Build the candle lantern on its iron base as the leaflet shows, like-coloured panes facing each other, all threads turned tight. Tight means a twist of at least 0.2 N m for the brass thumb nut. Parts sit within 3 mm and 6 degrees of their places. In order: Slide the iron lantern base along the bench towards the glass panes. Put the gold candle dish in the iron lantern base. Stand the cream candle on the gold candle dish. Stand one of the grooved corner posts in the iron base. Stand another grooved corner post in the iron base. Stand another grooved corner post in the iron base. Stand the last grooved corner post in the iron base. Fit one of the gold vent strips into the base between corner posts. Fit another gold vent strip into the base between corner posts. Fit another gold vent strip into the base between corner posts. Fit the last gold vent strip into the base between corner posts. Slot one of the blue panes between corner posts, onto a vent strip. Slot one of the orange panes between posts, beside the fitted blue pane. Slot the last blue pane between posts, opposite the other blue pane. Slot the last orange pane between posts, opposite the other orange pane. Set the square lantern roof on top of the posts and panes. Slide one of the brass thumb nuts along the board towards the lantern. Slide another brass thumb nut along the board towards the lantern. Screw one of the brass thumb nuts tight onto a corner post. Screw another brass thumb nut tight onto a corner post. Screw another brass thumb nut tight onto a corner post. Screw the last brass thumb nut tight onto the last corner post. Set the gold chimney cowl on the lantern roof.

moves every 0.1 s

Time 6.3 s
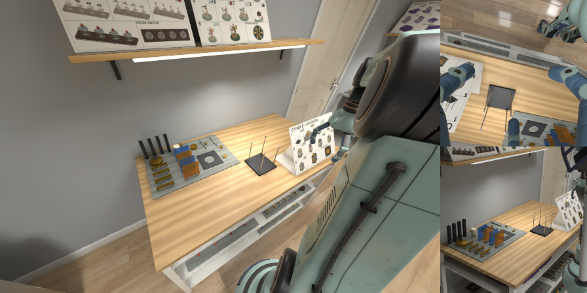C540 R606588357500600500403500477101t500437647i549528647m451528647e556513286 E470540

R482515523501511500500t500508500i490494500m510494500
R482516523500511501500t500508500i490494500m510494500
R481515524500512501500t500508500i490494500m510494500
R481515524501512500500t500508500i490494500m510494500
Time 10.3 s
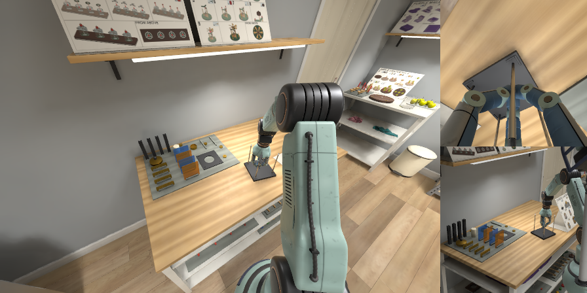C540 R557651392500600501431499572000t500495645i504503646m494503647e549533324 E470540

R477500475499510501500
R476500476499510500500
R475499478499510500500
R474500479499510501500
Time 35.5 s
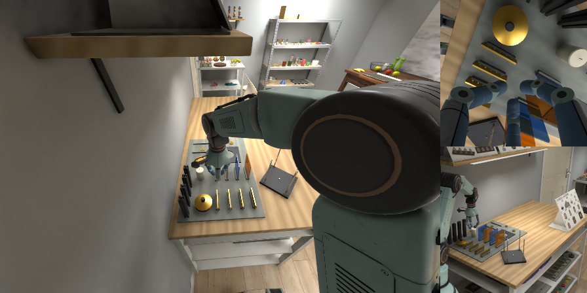C541 R502623348500600500494500600020t500482647i516509646m484509646e540521279 E495541

R494501512501497500500t500478500i519511500m481511501
R489502523502494500500t500480500
R484505534503490500500
R480507541504488500500
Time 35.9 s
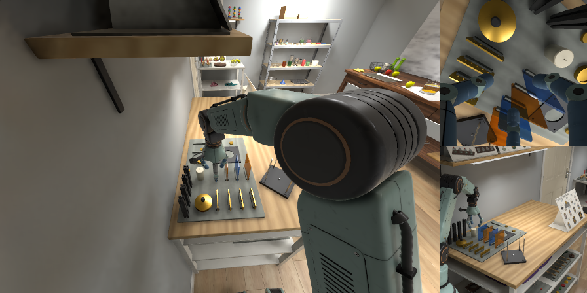C541 R498624357500600503485497599061t500461647i533519647m467519647e536526285 E495541

R477510546504486500500
R476512549505486500500
R476513550505486499500
R476515549505486499500
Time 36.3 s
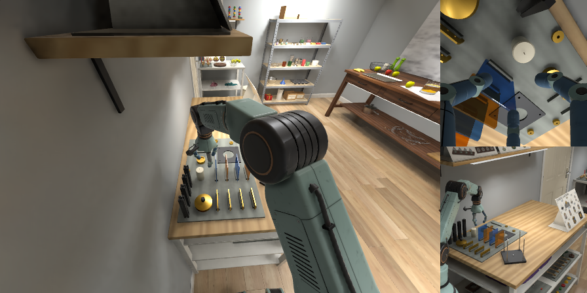C541 R488628378500600508465492593064t500460647i535520647m465520647e528541299 E495541

R476518548505486499500
R478521546505487499500
R481524540505489500500
R485526531504491500500
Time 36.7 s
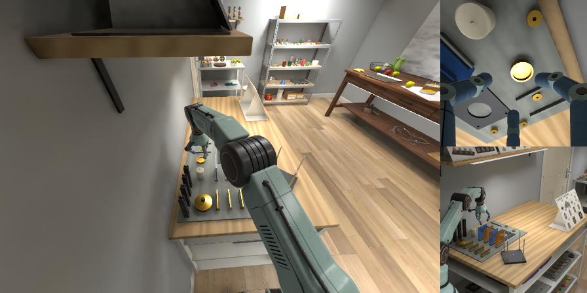C541 R478637397499599514448488585064t500460647i535520647m465520647e520565312 E495541

R491524518503495500500
R496518508502498500500
R498509503
hold
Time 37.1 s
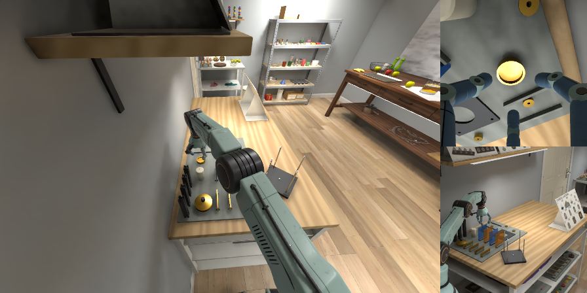C541 R476644402499599516444486582064t500460647i535520647m465520647e517576315 E495541

hold
hold
R501507500
R501516500500499500500t500505500i496497500m505497500
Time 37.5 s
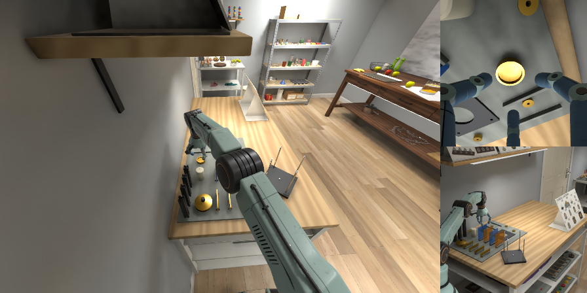C541 R476645402499599516444486582064t500460647i535520647m465520647e517576315 E495541

R501522500
R500523500t500505500i496498500m505497500
R500520499t500505500i496498500m506497500
R500515500t500505500i496498500m506497500
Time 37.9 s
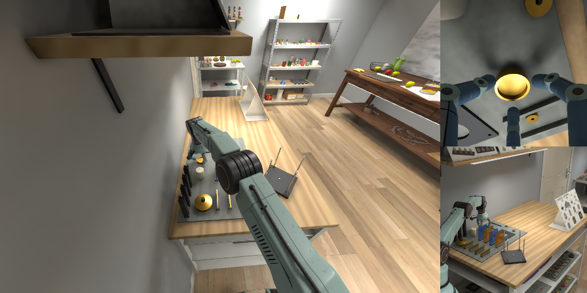C541 R476655402499599516443486581053t500466647i530517647m471516647e517578316 E495541

R500508500t500505500i496498500m505497500
Rt500502500i496498500m503499499
R500501500t500503499i497498499m505498498
R500499500t500508498i491494497m511494496
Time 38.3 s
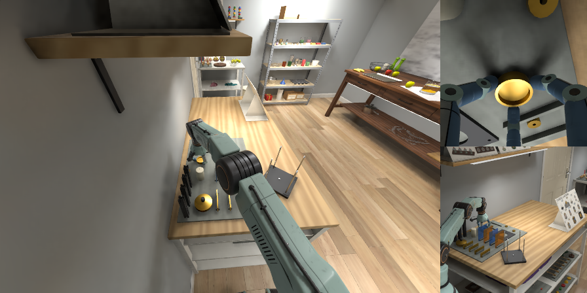C541 R476657402499599516443486581047t500468647i528516647m473515647e517579316 E495541

R501490500t500513496i485491494m517490493
R502477500t500514495i483490493m518489492
R506462498
R513452495500501500500
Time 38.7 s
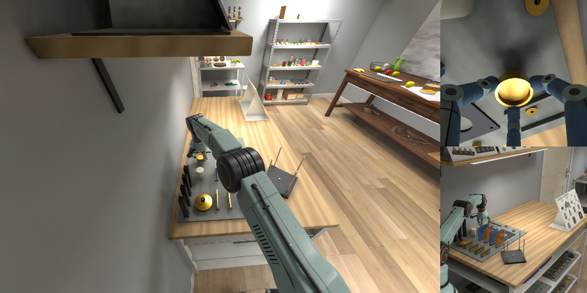C541 R477648402499599516443486581044t500470646i527515646m475515646e518573315 E495541

R524450492500502500500m516490493
R533453490499502500500
R541458487499502500500
R546463485500503500500
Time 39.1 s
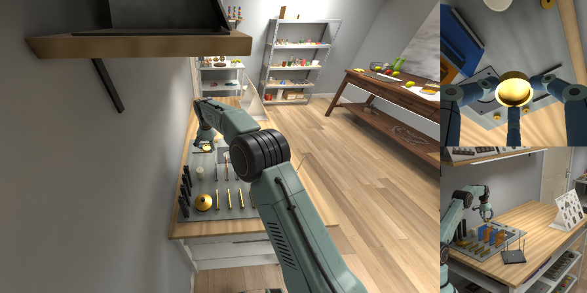C541 R491627397499599516446486583044t500470646i527516646m475515646e527553309 E495541

R551468484500503500500
R553473484499503499500
R554478483499503499500
R554482483499504500500
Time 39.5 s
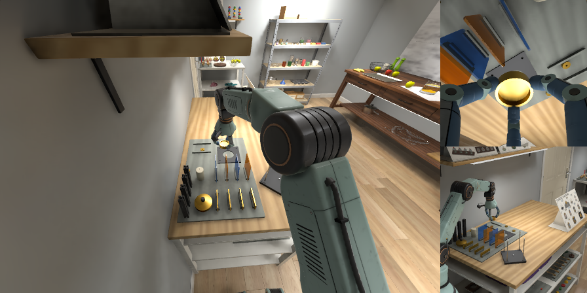C541 R513615390499599517449485585044t500470646i527516646m475515646e540536299 E495541

R556484482499504500500
R558487482499503499500
R557491482499503499500
R558494482499504499500
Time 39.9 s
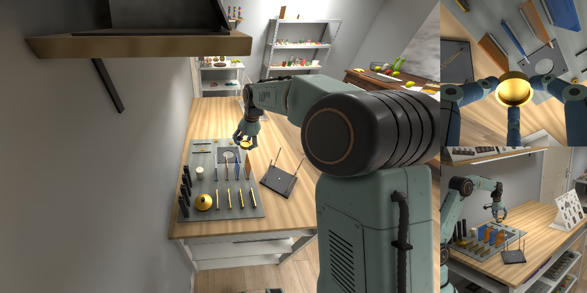C541 R538610383500599516454486588044t500470646i527516646m475515646e550526289 E495541

R558498483500504499500
R558502482500503499500
R557507482499503499500
R555513483499503500500
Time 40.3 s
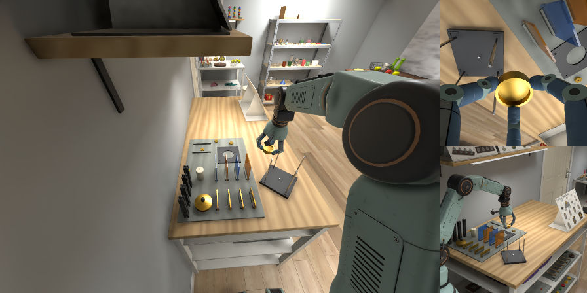C541 R563611375501599516458486590044t500470646i527516646m475515646e558521282 E495541

R550524485500503500500
R544535487500503499500
R528547492
R512555496
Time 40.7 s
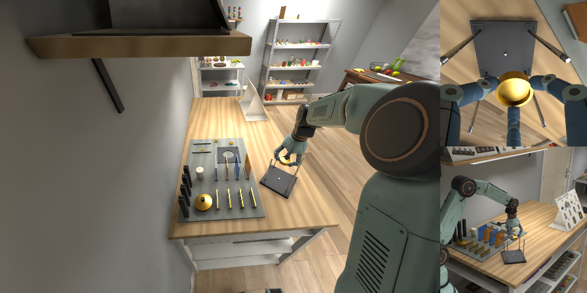C541 R581626369502599516462486591044t500470646i527516646m475515646e564523284 E495541

R503555499
R500550500
R500538500
R500527500
